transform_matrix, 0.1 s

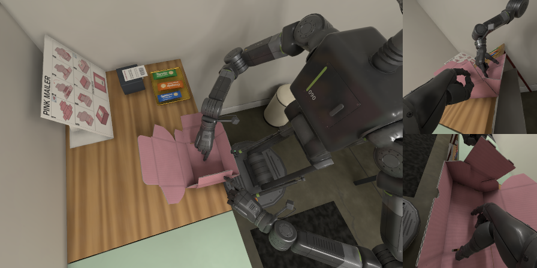R 395 -74 820, -3 -9 -100, 47 88 -9, 69, tips 15 -12 123, 15 101 125, 6 44 75, -10 40 66, -22 39 59. L 368 151 884, 27 -49 -83, -40 72 -56, 0, tips 33 -78 95, 28 -110 121, 6 -40 64, -9 -38 59, -22 -38 55. Base. Camera 561 227 1665, -17 -40 -90, -96 29 6
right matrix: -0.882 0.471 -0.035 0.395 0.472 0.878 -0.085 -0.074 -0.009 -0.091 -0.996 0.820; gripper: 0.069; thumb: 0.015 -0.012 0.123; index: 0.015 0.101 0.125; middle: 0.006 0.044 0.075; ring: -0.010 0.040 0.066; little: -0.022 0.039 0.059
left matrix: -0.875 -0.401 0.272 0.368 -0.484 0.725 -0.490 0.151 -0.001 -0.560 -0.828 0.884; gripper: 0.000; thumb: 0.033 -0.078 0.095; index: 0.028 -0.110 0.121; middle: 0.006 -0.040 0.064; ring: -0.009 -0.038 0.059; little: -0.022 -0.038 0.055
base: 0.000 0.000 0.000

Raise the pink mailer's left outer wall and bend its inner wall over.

right matrix: -0.883 0.465 -0.065 0.391 0.469 0.874 -0.128 -0.078 -0.003 -0.143 -0.990 0.807; gripper: 0.055; index: 0.018 0.092 0.127; little: -0.021 0.039 0.060
left matrix: -0.894 -0.377 0.242 0.371 -0.448 0.743 -0.497 0.152 0.008 -0.553 -0.833 0.889; index: 0.029 -0.112 0.121
